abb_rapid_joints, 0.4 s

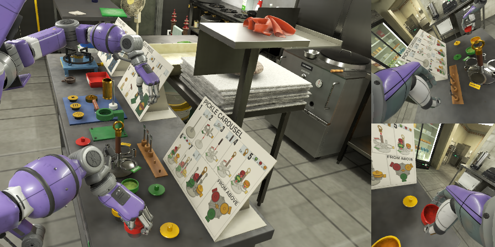R joints 83 73 -72 126 -143 77 -80, 485 -298 88, 16 15 -98, 79 -62 3, 52, tips 15 14 124, 24 80 125, 6 81 126, -10 42 56. L joints 127 62 -99 97 107 -56 -16, 538 222 202, 0 0 -100, -66 75 -1, 33, tips 15 -23 124, 24 -71 125, 6 -70 125, -10 -40 66. Torso joints 452. Base. Camera 454 -907 748, 19 85 -49, 98 -16 11
T_ROB_R: MoveAbsJ [83.2,73.1,-71.6,126.0,-143.2,77.4,-80.1], vmax, fine, tool0;
T_ROB_R: g_MoveTo 51.6;
T_ROB_R: Set_thumb [14.9,13.5,124.5];
T_ROB_R: Set_index [23.9,79.7,125.2];
T_ROB_R: Set_middle [5.9,80.5,125.5];
T_ROB_R: Set_ring [-10.0,42.2,56.0];
T_ROB_L: MoveAbsJ [127.0,61.6,-99.3,97.3,106.5,-55.6,-16.4], vmax, fine, tool0;
T_ROB_L: g_MoveTo 32.6;
T_ROB_L: Set_thumb [14.8,-22.8,124.0];
T_ROB_L: Set_index [23.7,-70.5,125.3];
T_ROB_L: Set_middle [6.0,-70.4,125.4];
T_ROB_L: Set_ring [-9.9,-40.2,65.8];
Set_torso [452.4];
Set_base [0.0,0.0,0.0];

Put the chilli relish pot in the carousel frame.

T_ROB_R: MoveAbsJ [87.2,68.1,-68.3,128.7,-139.9,97.5,-68.0], vmax, fine, tool0;
T_ROB_R: g_MoveTo 36.6;
T_ROB_R: Set_thumb [15.3,25.3,123.4];
T_ROB_R: Set_index [23.1,75.0,125.2];
T_ROB_R: Set_middle [6.0,74.0,124.5];
T_ROB_R: Set_ring [-10.0,41.8,56.7];
T_ROB_L: Set_thumb [14.9,-22.4,124.2];
T_ROB_L: Set_index [23.6,-70.6,125.5];
T_ROB_L: Set_middle [6.0,-70.3,125.4];
T_ROB_L: Set_ring [-9.8,-40.2,65.9];
Set_base [0.0,0.1,0.0];
